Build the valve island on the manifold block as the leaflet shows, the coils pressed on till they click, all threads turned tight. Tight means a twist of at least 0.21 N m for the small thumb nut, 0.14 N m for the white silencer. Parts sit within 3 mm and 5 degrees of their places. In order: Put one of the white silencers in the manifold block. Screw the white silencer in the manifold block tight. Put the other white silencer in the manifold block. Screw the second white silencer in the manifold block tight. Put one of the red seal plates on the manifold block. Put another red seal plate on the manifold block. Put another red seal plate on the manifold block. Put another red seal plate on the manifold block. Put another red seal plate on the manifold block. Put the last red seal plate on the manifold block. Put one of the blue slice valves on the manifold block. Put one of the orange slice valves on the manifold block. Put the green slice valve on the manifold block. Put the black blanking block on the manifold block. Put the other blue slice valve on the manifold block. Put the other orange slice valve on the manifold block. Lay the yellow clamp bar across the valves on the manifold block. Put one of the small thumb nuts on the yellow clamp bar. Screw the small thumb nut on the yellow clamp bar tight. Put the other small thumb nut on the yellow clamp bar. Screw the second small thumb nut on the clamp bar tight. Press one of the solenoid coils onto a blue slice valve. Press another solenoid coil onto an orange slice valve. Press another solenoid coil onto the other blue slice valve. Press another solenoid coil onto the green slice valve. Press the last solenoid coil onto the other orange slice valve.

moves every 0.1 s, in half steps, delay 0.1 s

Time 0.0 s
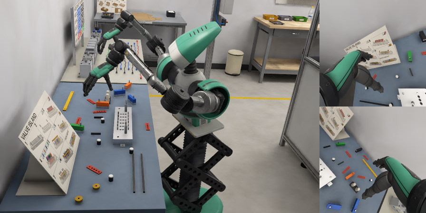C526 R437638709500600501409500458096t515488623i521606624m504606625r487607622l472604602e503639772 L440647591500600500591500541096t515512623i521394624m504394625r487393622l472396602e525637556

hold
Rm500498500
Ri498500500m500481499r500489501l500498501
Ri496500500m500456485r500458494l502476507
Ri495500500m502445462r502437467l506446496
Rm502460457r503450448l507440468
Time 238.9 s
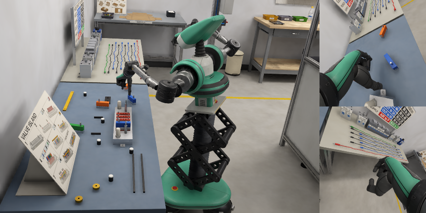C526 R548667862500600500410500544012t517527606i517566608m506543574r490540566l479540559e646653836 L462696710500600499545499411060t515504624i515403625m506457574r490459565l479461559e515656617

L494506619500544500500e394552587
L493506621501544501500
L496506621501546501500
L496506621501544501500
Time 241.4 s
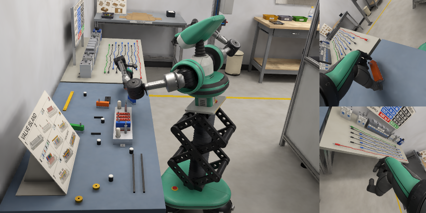C526 R548667862500600500410500544012t517527606i517566608m506543574r490540566l479540559e646653836 L461712773500600501464501407063t515506624i515401625m506457574r490459565l479461559e478678674

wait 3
Lt500493500i500505500
hold
Lt500494500i500505500
Lt500495499i500505500
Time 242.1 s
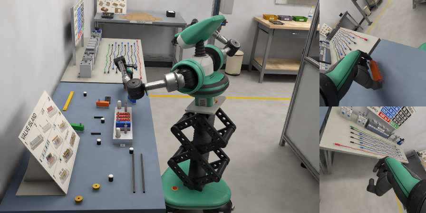C526 R548667862500600500410500544012t517527606i517566608m506543574r490540566l479540559e646653836 L461712773500600501464501407055t515501624i515405625m506457574r490459565l479461559e478679674

Lt500493494i500505498
Lt500494493i500505496
Lt500494500i500504501
Lt500492505i501512503m500500498r500500498l500500498
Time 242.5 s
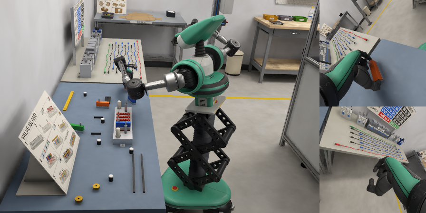C526 R548667862500600500410500544012t517527606i517566608m506543574r490540566l479540559e646653836 L461712773500600501464501407048t516495620i515408623m506457574r490459565l479461559e478679674

Lt500487505i501520503m500500497r500500497l501500497
Lt500484501i501520500m500500497
L500492500t501481499m500500497r500500497l501499497
L500476500m500500497r500500497
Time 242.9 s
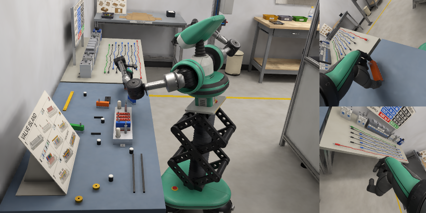C526 R548667862500600500410500544012t517527606i517566608m506543574r490540566l479540559e646653836 L461712773500600501464501407048t515496624i515410626m506457571r490459563l479461557e478679674

L500464500m500500497l500500498
L500464500m500500497r500500497l500500498
L500472500
Lm500500497r500499497l500499498
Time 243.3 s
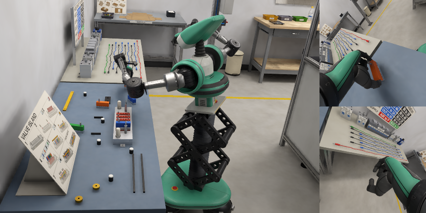C526 R548667862500600500410500544012t517527606i517566608m506543574r490540566l479540559e646653836 L461706773500600501465501407047t515495624i515410625m506456568r490459560l479460554e477676675

L501496499
hold
Lm500499498r499499499l500499499
L495496490499496499500
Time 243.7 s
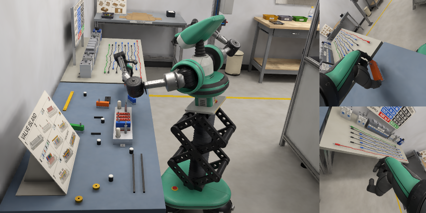C526 R548667862500600500410500544012t517527606i517566608m506543574r490540566l479540559e646653836 L461704773500600501464501407047t515495624i515410625m506456565r490459557l478459552e477676675

L487492472499490499500
L476488449500480500500
L467484424500470500500e513486423
L463480404500464500500e522480407
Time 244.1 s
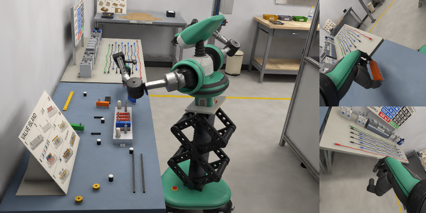C526 R548667862500600500410500544012t517527606i517566608m506543574r490540566l479540559e646653836 L457703766501600500474500403048t515495624i515410625m506455563r490458556l478459551e478675670

L461476394500460500500
L465478390500458500500
L469478388500456500500
L473478387500456500500
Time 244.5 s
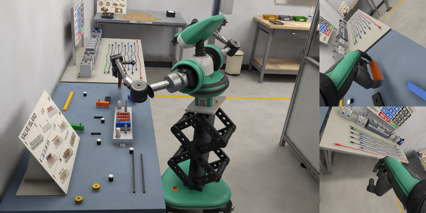C526 R548667862500600500410500544012t517527606i517566608m506543574r490540566l479540559e646653836 L449699743500600501504501400048t515495624i515410625m506455563r490458556l478459551e484671650

L476476386500456500500
L483478385499454499500
L488476386499454499500
L492476384499454499500
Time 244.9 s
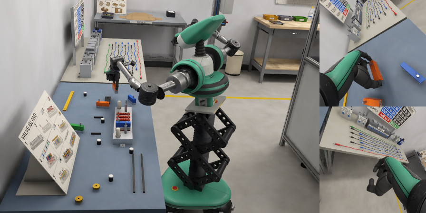C526 R548667862500600500410500544012t517527606i517566608m506543574r490540566l479540559e646653836 L444694719500600501537501407048t515495624i515410625m506455563r490458556l478459551e496666631

L497476384500454500500
L503478384500454500500
L510478385499454499500e596460454
L514484383499454499500e597466464
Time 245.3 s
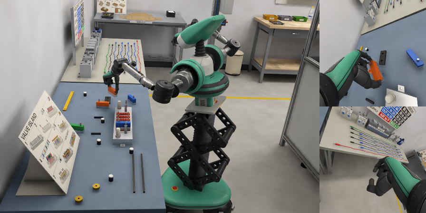C526 R548667862500600500410500544012t517527606i517566608m506543574r490540566l479540559e646653836 L444689695500600501566501425048t515495624i515410625m506455563r490458556l478459551e515656617

L519494384500454500500
L524504384500454500500
L530512387499456499500
L536514389499456499500
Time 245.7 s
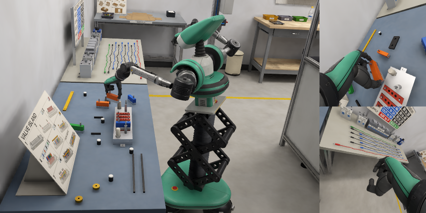C526 R548667862500600500410500544012t517527606i517566608m506543574r490540566l479540559e646653836 L448689670499600501587501451048t515495624i515410625m506455563r490458556l478459551e537648611

L540514391499456499500
L544514392500456500500e593484511
L547514394500456500500e589488516
L548514400499460499500e577488519
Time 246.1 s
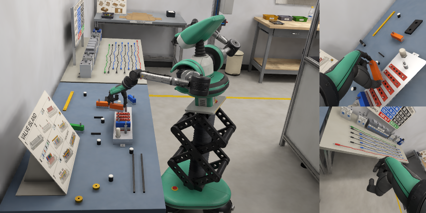C526 R548667862500600500410500544012t517527606i517566608m506543574r490540566l479540559e646653836 L456692647499600501598501482048t515495624i515410625m506455563r490458556l478459551e557642611

L546512414499466499500
L536512433499474499500
L526516456499482499500
L514514475500490500500
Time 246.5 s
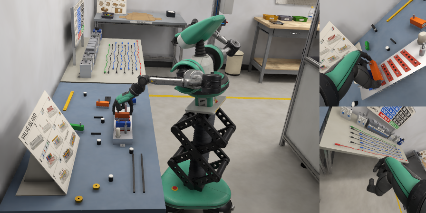C526 R548667862500600500410500544012t517527606i517566608m506543574r490540566l479540559e646653836 L465695630500600500600500505048t515495624i515410625m506455563r490458556l478459551e572640615

L507508490500494500500
hold
L500500500499500499500
hold
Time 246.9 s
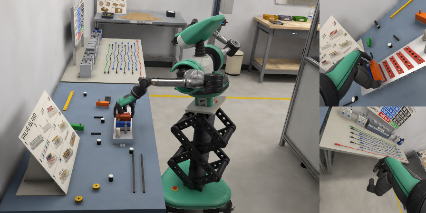C526 R548667862500600500410500544012t517527606i517566608m506543574r490540566l479540559e646653836 L466697628500600500600500508048t515495624i515410625m506455563r490458556l478459551e574640616

hold
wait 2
L499502499500502500500
L497506500500504500500
L499508501
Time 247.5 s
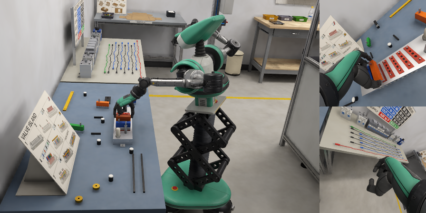C526 R548667862500600500410500544012t517527606i517566608m506543574r490540566l479540559e646653836 L466697628500600500600500507048t515495624i515410625m506455563r490458556l478459551e574640616

L500508500
L500508500
L500508500
L501508501
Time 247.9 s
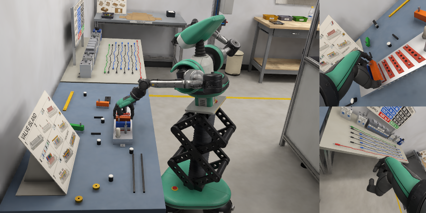C526 R548667862500600500410500544012t517527606i517566608m506543574r490540566l479540559e646653836 L465699628500600500600500506048t515495624i515410625m506455563r490458556l478459551e573640616

L501508501
L500508500
L500508500
L500508500
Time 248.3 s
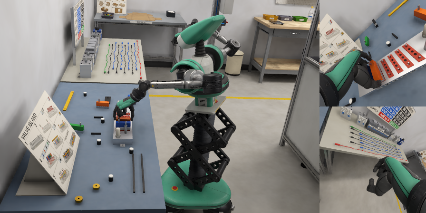C526 R548667862500600500410500544012t517527606i517566608m506543574r490540566l479540559e646653836 L466701628500600500600500506048t516495624i515410625m506455563r490458556l478459551e573640616

L500506500
hold
hold
R483506490500504500500 Lt498486499i501514500r500499499
R461512478500506500500 Lt500496500i500505500r500499500
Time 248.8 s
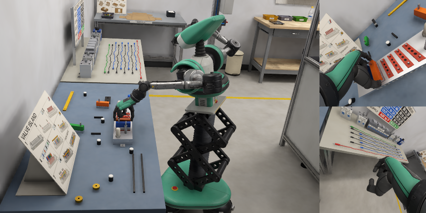C526 R548667862500600500410500544012t517527606i517566608m506543574r490540566l479540559e646653836 L466702628500600500600500506048t516495624i515410625m506455563r490458556l478459551e573640616

R436522463500510500500 Lt500501500i500499500r500501500
R417528454500514500500 Lr500501500
R405534446500516500500 Lt500502500i500499500
R400534444500516500500 L500496500t500502500i500498500
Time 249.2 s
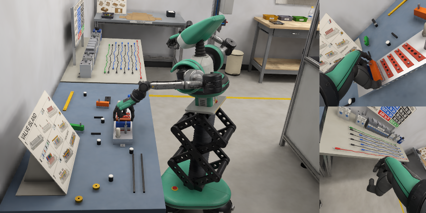C526 R536671855500600499414500550012t517527606i517566608m506543574r490540566l479540559e636653843 L466702628500600500600500506050t515497624i515408625m506455563r490458556l478458551e573640616

R400534444500518500500 L500480500t500506501i500495501m500500502r500500502l500501501
R398534445501518501500 L499460501m500501506r500501504
R398536445501516501500e365532521 L496448513500504503500i500498500m500502507l501502505e501512499
R400536444501516499500 L493444529500510500500t500501500m500501507r500501506l501501504e494532489
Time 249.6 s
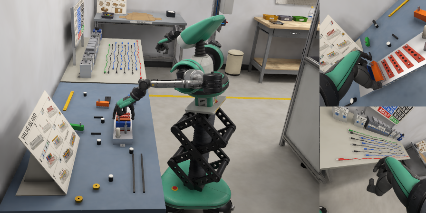C526 R514678844500600499421500561012t517527606i517566608m506543574r490540566l479540559e610661853 L465698628500600500600500506058t515502624i515402626m506456566r490459558l478459552e573640616

R401534442501518499500 L484444553500518500500m500500505e475528483
R398536443501518501500 L477444576500526500500r500500504l500500502e457512482
R397536444501516501500 L473444592501530499500m500499502r500500502
R398536445501516501500 L473444598501532499500r500500502l500500502
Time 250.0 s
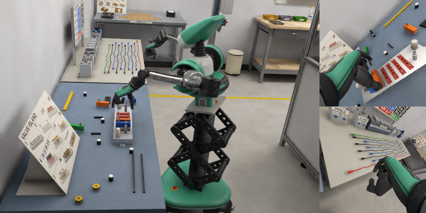C526 R493686832500600500429501570012t517527606i517566608m506543574r490540566l479540559e582666853 L463686638499600500600501494059t515503625i515403625m506457573r490460564l478460556e569644613

R400534444501518501500 L472442599500534500500
R400534444501518501500 L473442598500534500500l501500502
R400536444499516501500e403502434 L477448587501530499500
R401536445499516501500e412498428 L478456575501524499500
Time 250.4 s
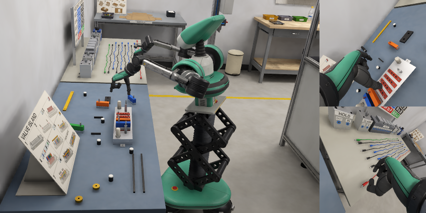C526 R471694820501600500439500579012t517527606i517566608m506543574r490540566l479540559e558669842 L457674659500600499596500471059t515503625i515403625m506456574r490460566l478461558e552644611

R411530452501514501500e421498426 L484468556501518501500
R422526458501512501500e436498428 L490478537501512501500
R443520470500510503500e453494444 L497488519500508500500
R461512481500508503500e471496460 L499494507
